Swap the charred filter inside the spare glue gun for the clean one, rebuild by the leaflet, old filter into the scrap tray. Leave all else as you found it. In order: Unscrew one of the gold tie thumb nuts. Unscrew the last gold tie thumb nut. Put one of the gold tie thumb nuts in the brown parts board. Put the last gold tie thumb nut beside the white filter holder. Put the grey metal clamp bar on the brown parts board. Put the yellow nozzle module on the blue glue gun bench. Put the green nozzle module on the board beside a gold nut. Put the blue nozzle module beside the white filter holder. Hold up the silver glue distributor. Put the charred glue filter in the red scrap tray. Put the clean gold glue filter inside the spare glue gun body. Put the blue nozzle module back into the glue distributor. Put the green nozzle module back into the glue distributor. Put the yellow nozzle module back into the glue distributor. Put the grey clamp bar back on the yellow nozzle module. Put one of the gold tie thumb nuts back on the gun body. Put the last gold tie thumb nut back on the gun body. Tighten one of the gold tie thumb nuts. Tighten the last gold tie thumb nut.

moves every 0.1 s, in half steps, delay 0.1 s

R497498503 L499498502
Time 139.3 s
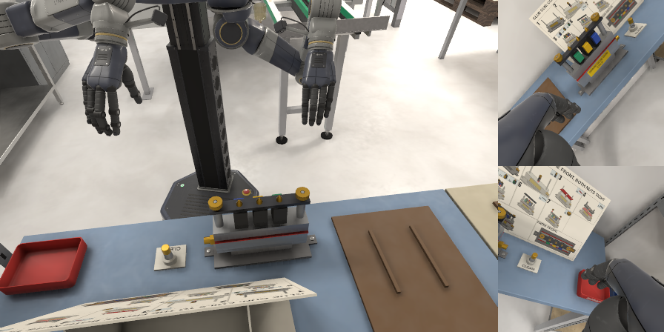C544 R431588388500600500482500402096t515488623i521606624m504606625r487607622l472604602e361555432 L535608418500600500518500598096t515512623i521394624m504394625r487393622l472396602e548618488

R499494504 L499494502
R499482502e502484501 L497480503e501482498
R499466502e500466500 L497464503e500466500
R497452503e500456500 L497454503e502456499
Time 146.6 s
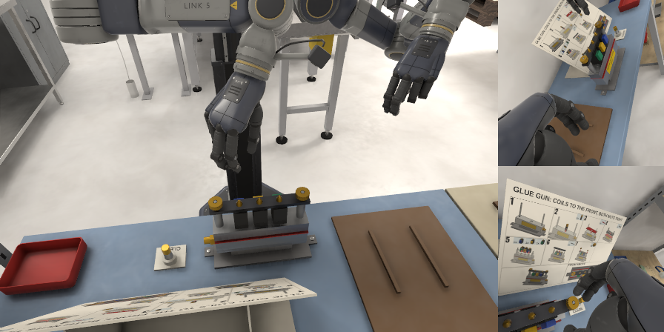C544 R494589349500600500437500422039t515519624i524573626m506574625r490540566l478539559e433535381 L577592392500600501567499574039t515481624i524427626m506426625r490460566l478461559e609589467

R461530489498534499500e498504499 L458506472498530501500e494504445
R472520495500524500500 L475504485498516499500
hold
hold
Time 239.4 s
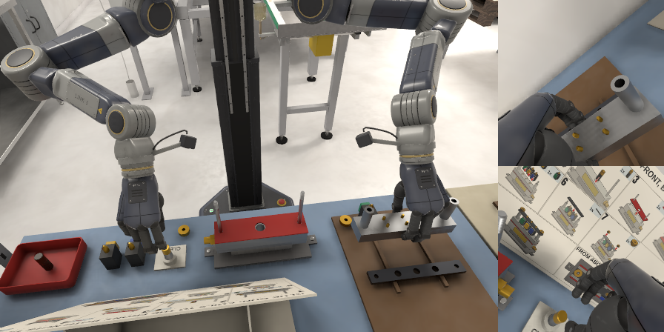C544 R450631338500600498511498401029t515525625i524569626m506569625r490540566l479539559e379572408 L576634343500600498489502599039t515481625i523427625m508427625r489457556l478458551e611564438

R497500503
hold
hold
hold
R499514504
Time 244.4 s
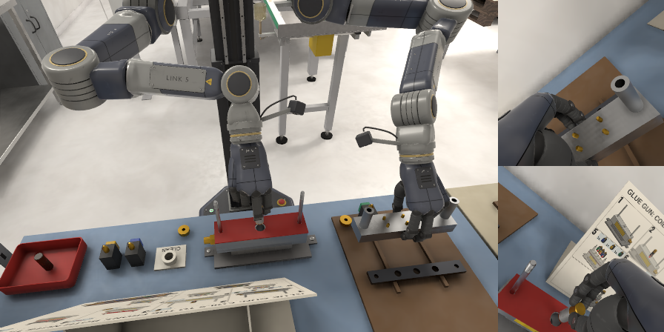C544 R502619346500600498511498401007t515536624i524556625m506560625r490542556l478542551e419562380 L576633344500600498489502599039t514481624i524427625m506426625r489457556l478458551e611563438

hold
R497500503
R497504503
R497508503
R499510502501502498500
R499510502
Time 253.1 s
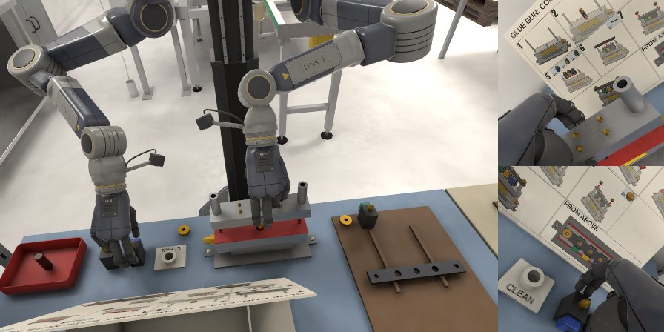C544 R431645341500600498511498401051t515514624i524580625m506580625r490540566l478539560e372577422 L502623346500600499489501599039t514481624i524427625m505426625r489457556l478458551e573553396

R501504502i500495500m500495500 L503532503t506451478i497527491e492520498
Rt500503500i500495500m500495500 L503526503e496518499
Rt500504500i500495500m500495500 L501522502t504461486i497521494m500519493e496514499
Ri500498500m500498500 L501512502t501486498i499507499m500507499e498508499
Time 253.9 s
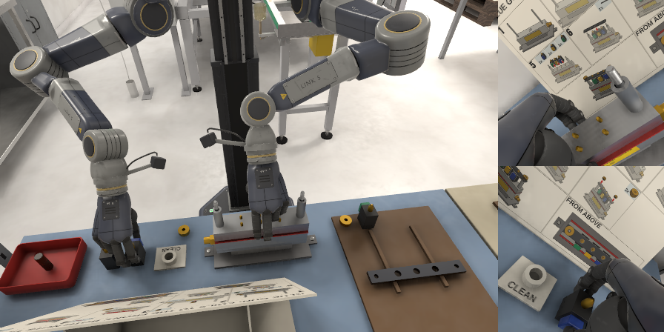C544 R431646341500600498511498401041t515519624i524574626m506574625r490540564l479540558e372578422 L502633346500600499489501599044t514484625i524424626m506424626r489457556l478458551e571559396

Rr500500497 Lt501511499i500488500m500488499r500502504l501502503
Rl500500498 Lt501509500i500490500m500490500l500501503
Rr500500497l500500498 Lt501505500i500496500m501496500r500502507l501502506
R501494502 L503494503r500500504l500501504
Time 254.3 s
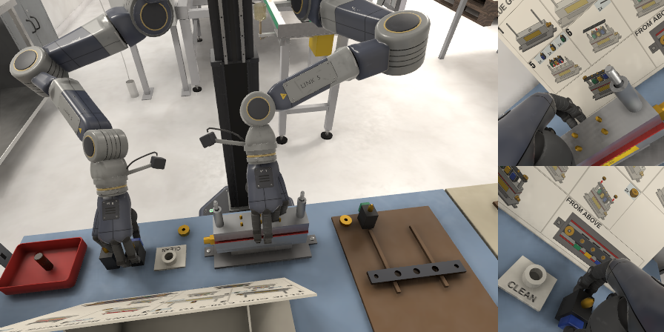C544 R431646341500600498511498401040t515519624i524574625m507574625r490540561l479539555e372578422 L501633346500600499489501599064t515492624i524414626m506413626r490459559l478460554e571559396

R501474502r500501497l500501498 L503472503t500498500r500500502l500500502
R503446503 L501444502r500500502l500500502
R511422505e498482493 L501420502l501501502e505454504
R524406504r500501498l500501498e496446478 L503404503r500500502l501501503e507444506
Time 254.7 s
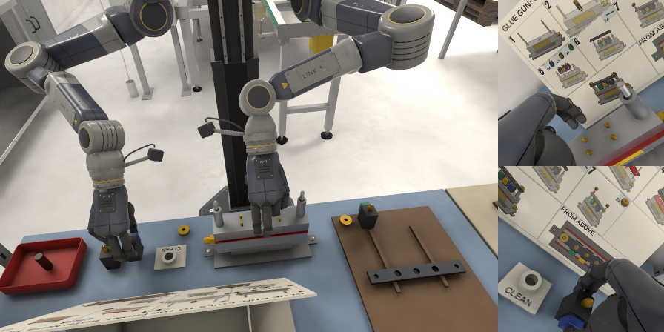C544 R431638341500600498511498401040t515519624i524574625m507574625r490541558l479540553e371576422 L501624346500600499489501599061t515491625i524415626m507415626r490459563l478460557e572556396

R546408506 L511398505r500500502e513444512
R569416506 L527408507e526452520
R580424510r499502499 L560442514r500501501e549472532
R580426510 L587476522e576486550
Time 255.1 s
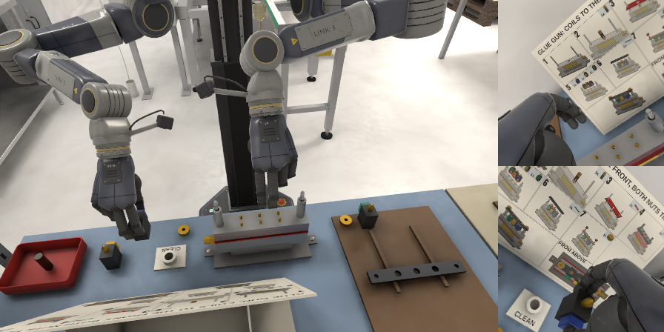C544 R442620342500600498511498401040t515519624i524574625m507574625r490542556l478541551e372565415 L506604347500600499489501599061t515491624i524415626m507415626r490459565l479461560e576544399

R580426510 L601496526e584494563
R580424510 L603502526e579502567
R580428510 L599512525e572508570
R583436508 L597526525e569514575
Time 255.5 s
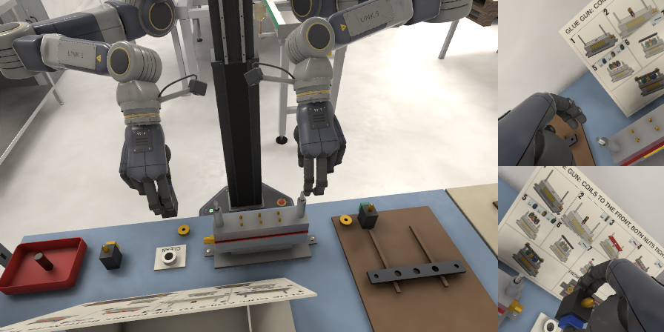C544 R460603344500600498511498401040t515519624i524574625m507574625r490543556l478541551e381557402 L528603352500600499489501599061t515491624i524415626m507415626r490460566l479461560e593542412

R591454508 L591540523e559524572
R599476510 L585550521e551530570
R603498512 L583556521e542528567
R594520511 L583558521498500499500e535528568
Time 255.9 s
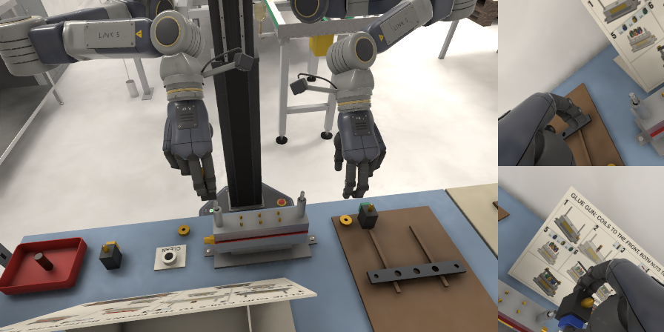C544 R481596346500600499511499401040t515519624i524574625m507574625r490543556l478541551e397550389 L548613357500600499489501599061t515491624i524415626m507415626r490460566l479461560e607547428

R558556508 L579560522
R521584506498500499500 L571560520
R499578504 L544554514
R495556503e502528501 L519544507
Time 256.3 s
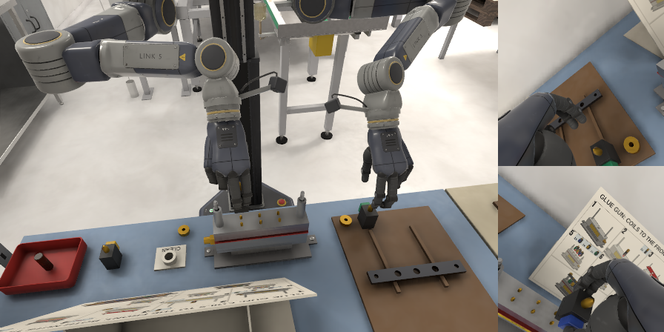C544 R492609347500600498511498401040t515519624i524574625m507574625r490543556l478541551e410555382 L565627361500600498489502599061t515491624i524415626m507415626r490460566l479461560e613554443

R496530501e500508500 L505524504
Re500502500
hold
hold
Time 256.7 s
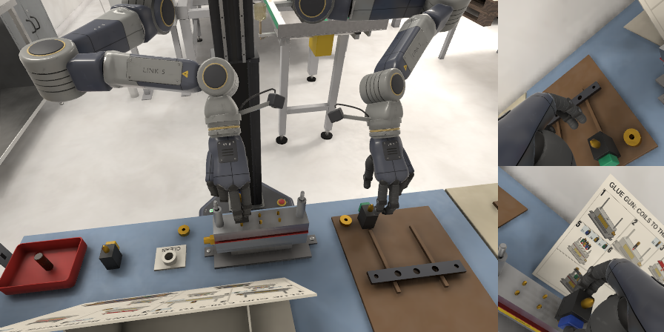C544 R492615347500600498511498401040t515519624i524574625m507574625r490543556l478541551e410559382 L566631361500600498489502599061t515491624i524415626m507415626r490460566l479461560e614558445

hold
hold
R496498501 L496498501
L496498501
Rt503526493 L496498501
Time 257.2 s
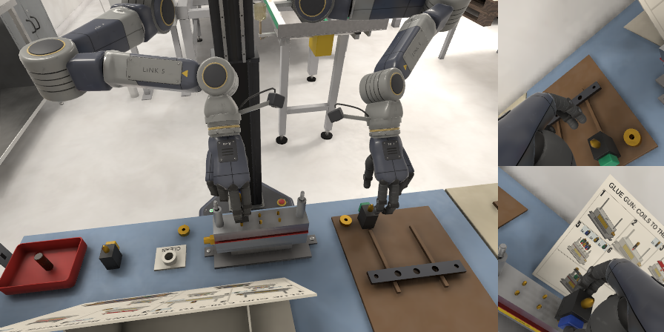C544 R492615347500600498511498401040t515519624i524574625m507574625r490543556l478541551e410559383 L566631361500600498489502599061t515491624i524415626m507415626r490460566l479461560e614558445

hold
hold
hold
R498500501
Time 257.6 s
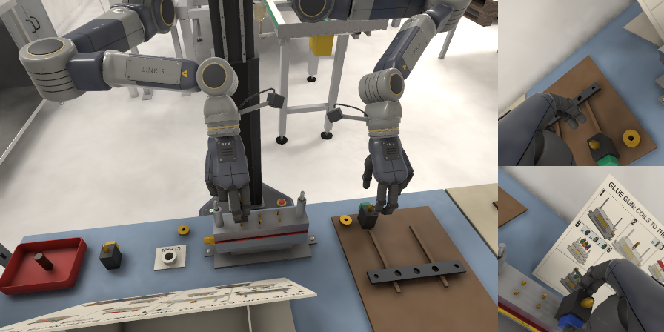C544 R492615347500600498511498401040t516519624i524574625m507574625r490543556l478541551e410559383 L566631361500600498489502599061t515491624i524415626m507415626r490460566l479461560e614558445

R498504501502500501500
R498508501
R499508502501500502500
R499508502
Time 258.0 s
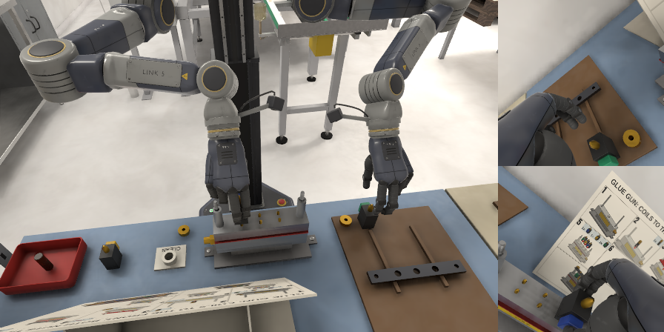C544 R492617346499600499511499401040t516519624i524574625m507574625r490543556l478541551e410560383 L566631361500600498489502599061t515491624i524415626m507415626r490460566l479461560e614558445

R499508502
R499508504
R497506503
R498504501
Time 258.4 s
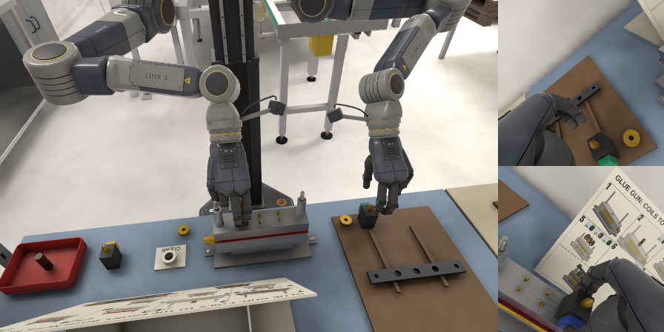C544 R492619347499600499511499401040t516519624i524574625m507574625r490543556l478541551e411561382 L566631361500600498489502599061t515491624i524415626m507415626r490460566l479461560e614558445

hold
hold
hold
R498500501t501514498i499493499m499493498 L498520501500502500500
R498502501t499500500i500499500m500499500 L498540501
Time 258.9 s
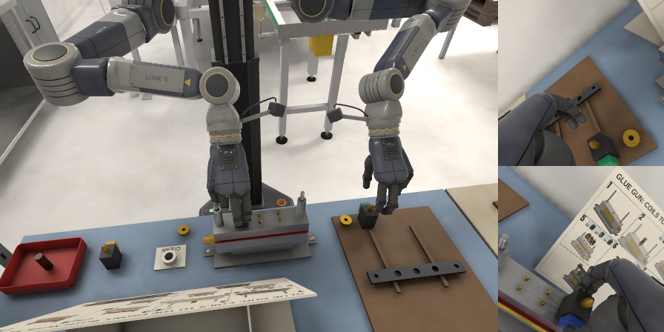C544 R492620346499600499511499401040t516519624i524574625m507574625r490543556l478541551e411561382 L566631361500600498489502599061t515491624i524415626m507415626r490460566l479461560e614558445

Rt500499500i500501500m500501500 L497546503500502500500e494528490
Rt500498500i500503500m500503500 L499542504t500496500i500503500m500505500
Rt500497500i500504500m500504500 L499532502i500504500
Rt500493500i500508500m500508500r500499502l500499501 L499522502t500496500i500504500m500506500
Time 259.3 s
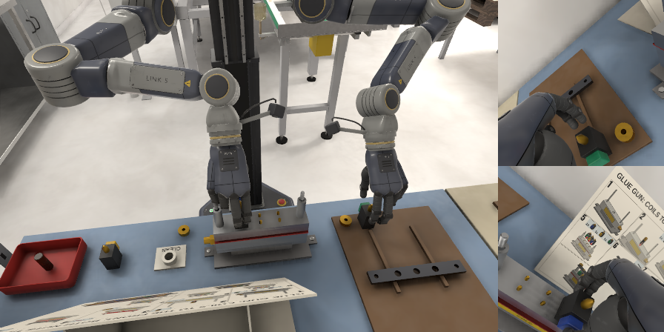C544 R492620346499600499511499401045t516516624i524576625m507576626r490543556l478541551e411562382 L565641361500600499491501600059t515490625i524416626m507416626r490460566l479461560e613564444

R499500504t500493500i500507500m500508500r501497503l501497503 L498512501t500496500i500505500m500506500
Rt499495500r500499505l501498505 L498504501t500496500i500505500m500506500
Rt499498500r500499503 Lt500496500i500505500m500506500
Rr500501505 Lt500496500i500506500m500501500
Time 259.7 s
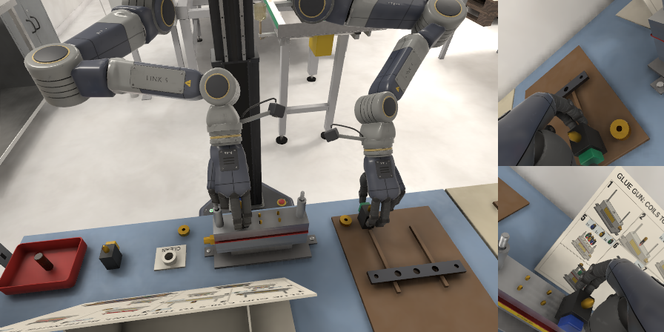C544 R492620347499600499511499401059t516509625i524583625m507584626r490541559l479539554e411562382 L565644361500600498490502600047t515485625i524422626m507424626r490460566l479461560e613567444

Rr500499505l500500502 Lt500496500i500506500m500500499
Rt500501500r500499505 Lt500500499i500501500m500502499
R498498501l500500502 Lt501490499i499505499m500507498r500500499l500500499
Lt502480496i499510498m499512497r500500497l501500497
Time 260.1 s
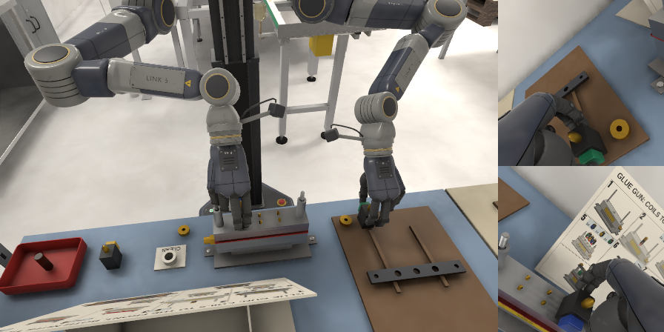C544 R492620347499600499511499401060t515509625i524584625m507585626r490540565l478539557e411562382 L565644361500600498490502600044t515484625i524426626m507425625r490460566l479461560e613567444

R498484501l501500502 L499488504t502473494i499513497m499514496
R498460501e501474498 L499466504r500500497l501499497
R493436502e494464500 L494438500t502473494i499514497m500514496r500500497l501499497
R485418502e486460506 L484416498e500468494
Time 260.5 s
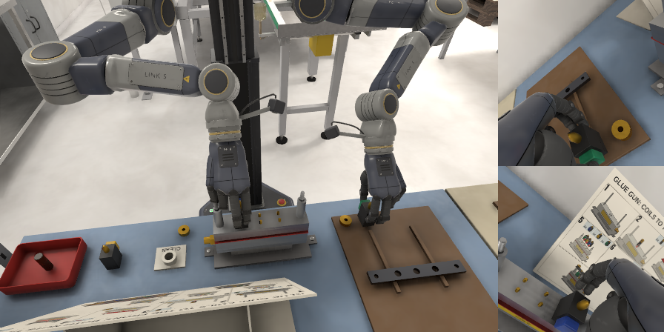C544 R492616346499600499511499401060t515509625i524584625m507585626r490540566l479539559e410559382 L565641361500600498490502600040t515483624i524427625m506427625r490460563l479461557e613565445

R459430499e462466517 L466408495t502473493r500500497l500500498e495440474
R424462496e435486532 L446416492r500499497l500500498e487434455
R405490493501500498500e419500544 L433420486e479450447
R398508493e417510554 L429424487i498513497r500499498l500499498e472460443
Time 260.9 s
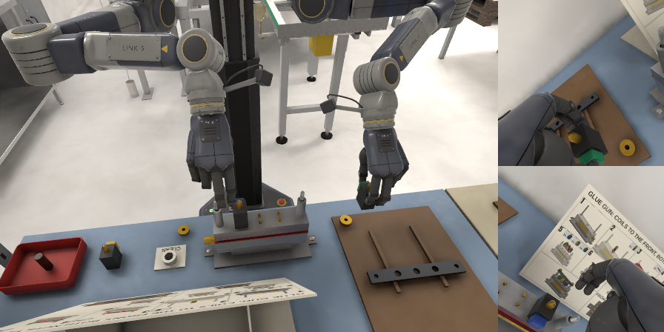C544 R483603346498600499511499401060t515509625i524584625m507585626r490540566l479539559e402553386 L559623360500600498490502600040t515483624i524427625m507427625r490460559l479460554e612553440

R400520493e422516557 L431424487e468456443
R406530495e430522560 L433424488
R410536496e437524562 L431426487r500499499l500499499
R410540494e445526564 L427432486e455486438
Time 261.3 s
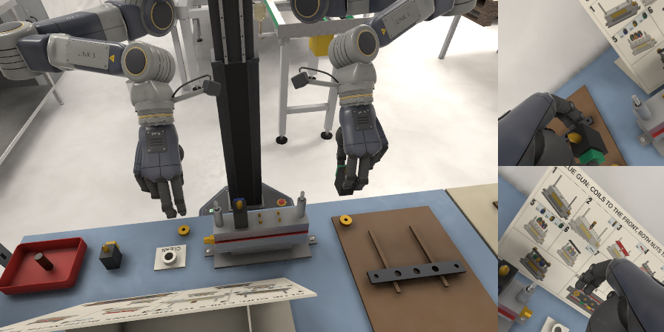C544 R461607344499600499511499401060t515509625i524584625m507585626r490540566l479539559e384556399 L544606356500600498490502600040t515482624i524427625m507427625r490459557l478459552e606544428

R408542494e452526563 L419450484e447508427
R410542494498502499500e457524565 L410474481r500499499e440506425
R410542494e464522563 L406498480e429502427
R410542494e472520559 L410516481e425504434
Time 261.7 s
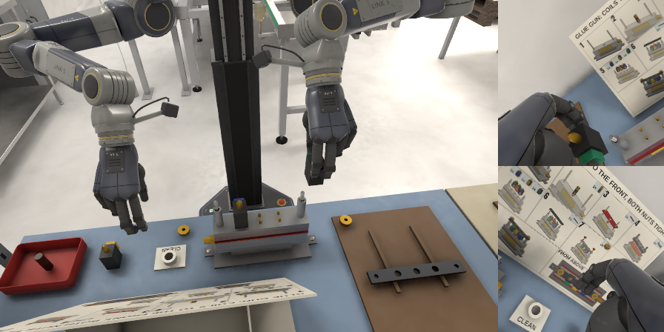C544 R441616342500600499511499401060t515509625i524584625m507585626r490540566l479539559e373561414 L526596352500600499490501600040t515482624i524427625m507427625r490458556l478459551e595542413

R412542495e477518554 L433542488500498500500
R416544496e482522549 L470572496
R437544497e491522533 L496578501
R467542499e498522516 L505564504
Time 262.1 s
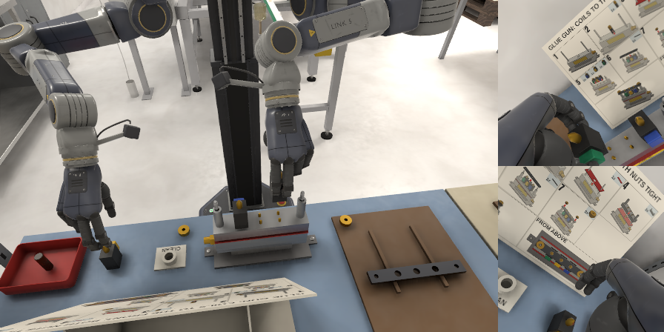C544 R421626340500600499511499401060t515509625i524584625m507585626r490540566l479539559e367566427 L511605349501600499489501599040t515482624i524427625m507427625r490457556l478459551e583546402

R489530501e501516504 L505538504
R498514501500500500500 L501514502
hold
hold
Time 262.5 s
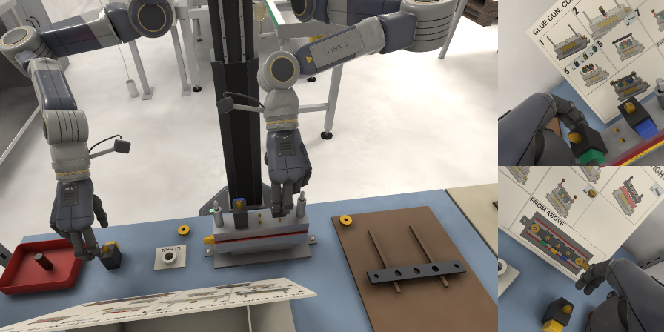C544 R416633339500600499511499401060t515509625i524584625m507585626r490540566l479539559e367569429 L511615349500600499489501599040t515482624i524427625m507427625r490457556l478459551e582551401

L503498503
hold
hold
R503498503 L505498504
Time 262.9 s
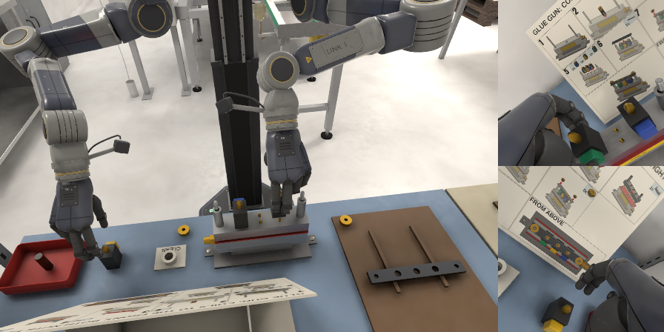C544 R416633339500600499511499401060t515509625i524584625m507585626r490540566l479539559e367569429 L511615349500600499490501599040t515482624i524427625m507427625r490457556l478459551e582551402

R505496504 L507498504
hold
hold
hold
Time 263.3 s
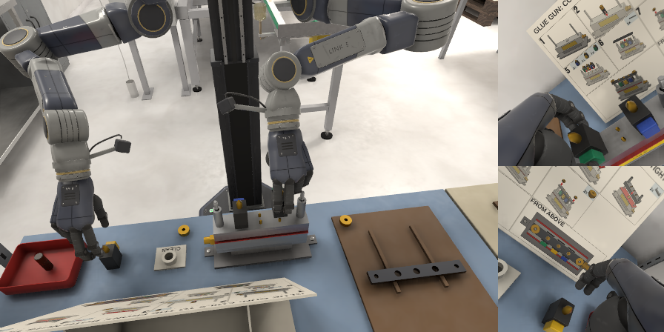C544 R417633340500600499511499401060t515509625i524584625m507585626r490540566l479539559e367569429 L512615349500600499489501599040t515482624i524427625m507427625r490457556l478459551e583551402

L502500501
L500504500498502499500
L500506500499504498500
L500508500
L500506500
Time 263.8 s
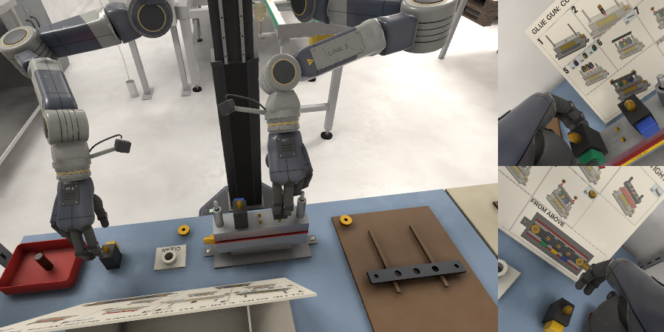C544 R417633340500600499511499401060t515509625i524584625m507585626r490540566l479539559e367569429 L512616349501600498491502600040t515482624i524427625m507427625r490457556l478459551e583552402

hold
L501500502
L501504502
L501508502
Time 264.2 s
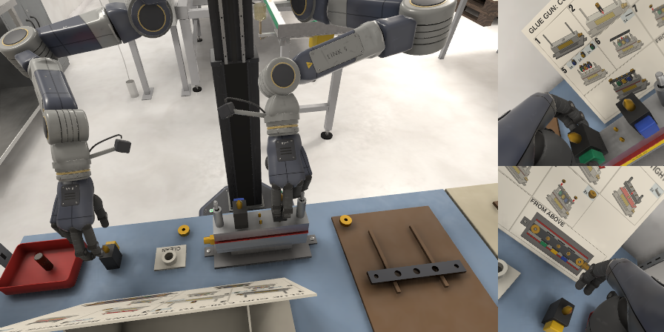C544 R417633340500600499511499401060t515509625i524584625m507585626r490540566l479539559e367569429 L512618348501600498491502600040t515482624i524427625m507427625r490457556l478459551e583553402

L501508502
L501506502
hold
hold
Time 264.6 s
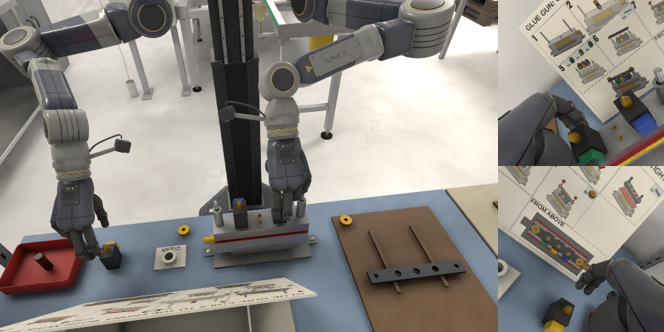C544 R417633340500600499511499401060t515509625i524584625m507585626r490540566l479539559e367569429 L512620348501600498491502600040t515483624i524427625m507427625r490457556l478459551e582554401

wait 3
L499498502
Lt501473493i499513497m499513496
hold
hold
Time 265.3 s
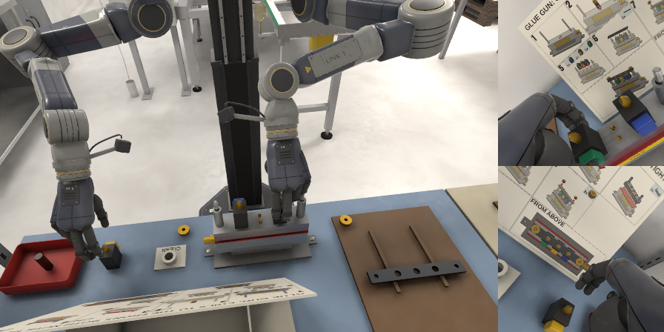C544 R417633340500600499511499401060t515509625i524584625m507585626r490540566l479539559e367569429 L511620348501600498491502600040t515483624i524427625m507427625r490457556l478459551e582554401

R502520501498498499500 Lt501485497i499507498m500507498
R502542501 L501500502t500499500i500501500m500501500
R501548502500498500500 Lt501501500i500499500m500499500
R501542502t500504500i500496500m500496500 Lt501502500i500497500m500497500
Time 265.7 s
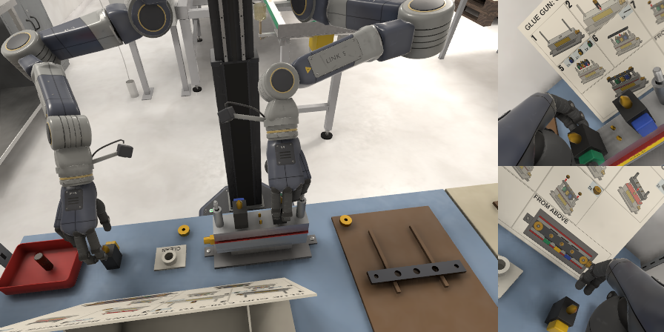C544 R417638339500600498511498401060t515509625i524584625m507585626r490540566l479539559e367572429 L511620348501600498491502600042t514484624i524427625m506427626r490457556l478459551e582554401

R501532502i500495500m500495500 Lt501503500i500496500m500496500
R501522502t500505500i500495500m500495500e506512493 Lt500506500i500493500m500492500r500501502l500501501
R501512502t500504500i500495500m500495500e504504495 Lt500507500i500491500m500491500r500501504
R501504502t500504500i500495500m500494500e501500496 Lt500504500l501502505
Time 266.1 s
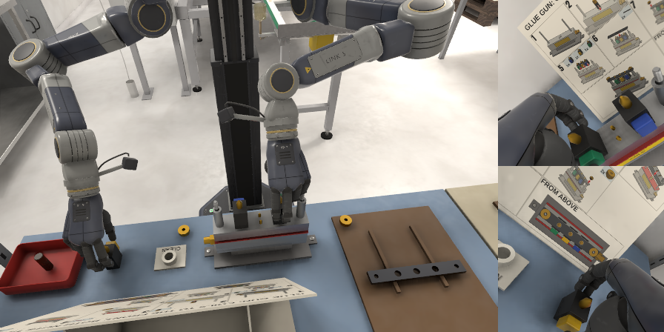C544 R417645339501600498512498401052t515513625i524579625m507580626r490540566l479539559e369577429 L511620348501600498491502600050t515487624i524422626m506422626r490458556l478459551e582554401

R501500502t500504500i500495500m500494500 Lt500501500r500501506l501501504
Rt500504500i500498500m500494500 Li500499500
Rt500500499m500499500 Lr500501505l500500502
Rt500510498i499495499m499495498r500500499l500500499 Lr500500502
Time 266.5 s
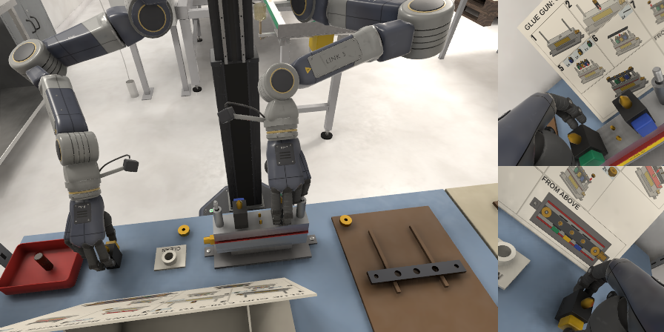C544 R417646339501600498512498401044t515516625i524575626m507575626r490540566l479539559e369577429 L511620348501600498491502600061t515491624i524416625m506416626r490459563l479461556e582554401

Rt501520496i499490498m499491497r500500497l500500498 Lr500500502l500500502
Rt502527494i498487497m499488496l501500497
Rt502525494m500488496r500500497 Ll500500502
R499498502t502526494i499486497m500487496r500500497l501501497
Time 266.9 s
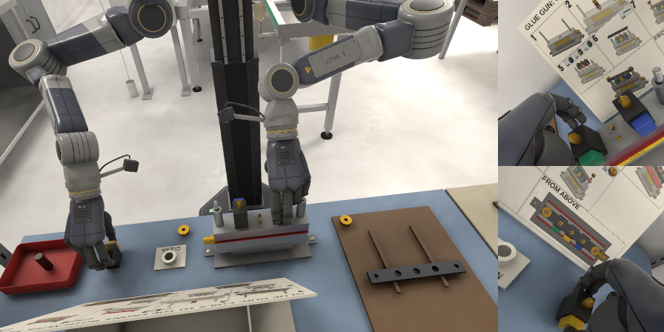C544 R417646339501600498512498401041t515518624i524574625m506574625r490540564l479539557e369577429 L511620348501600498491502600061t515491624i524415625m506416626r490459566l478461558e582554401

Rr500500497
Rr500500497l500500498
Rr500500497l500500498
hold
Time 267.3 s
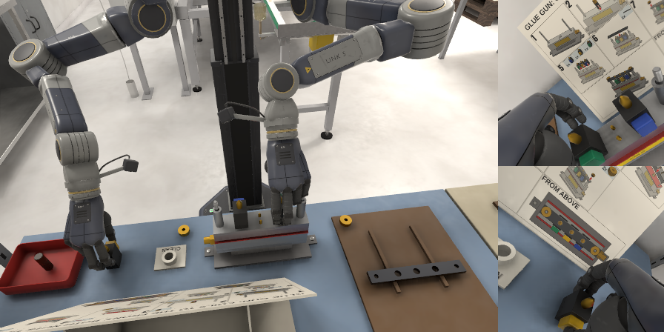C544 R417646339501600498512498401040t515518624i524573625m507574625r490540560l479539554e369577429 L511620348501600498491502600061t515491624i524415625m506416626r490460566l478461559e582554401

R501486502 L501484502
R501464502r500501498l500501499 L501460502
R508436502 L506434500e505466505
R519412505 L519418499e513454514
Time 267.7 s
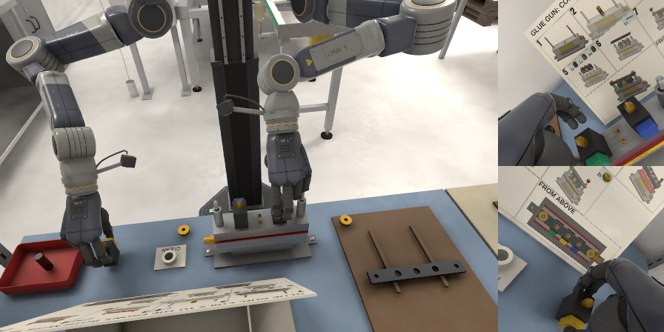C544 R417641339500600498512498401040t515518624i524573625m507574625r490540558l479540552e368575429 L511614348501600498491502600061t515491624i524415625m506416626r490459566l478461559e583553402

R540410507r500501499l500501499 L544430491t500491500i500508500m500505500e532462527
R566422508 L574464481t500490500i500510500e546488537
R583432508 L593494472t500495500i500505500m500505500e552506543
R589438510r499501499 L600512469t500497500i500504500m500505500e550512545
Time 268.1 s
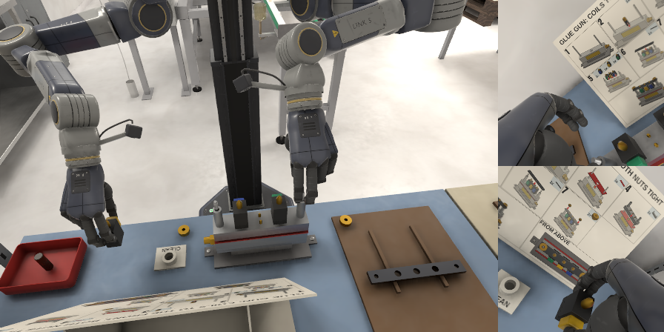C544 R427624341501600498512498401040t515518624i524573625m507573625r490541557l478541551e368566425 L523603345502600498491502600047t515484624i524423626m506420626r490459566l478461559e589545407

R587440509 L595524472498500501500t500501500i500501500m500501500e544518543
R586440511 L588536474t500494499i500505499m500503499r500500499l501500500e536526537
R586438511 L585546476498498499500t500498500i500501500m500503500r499500500
R584438511e547464436 L583550477t501492499i500504499m500505499r500500499
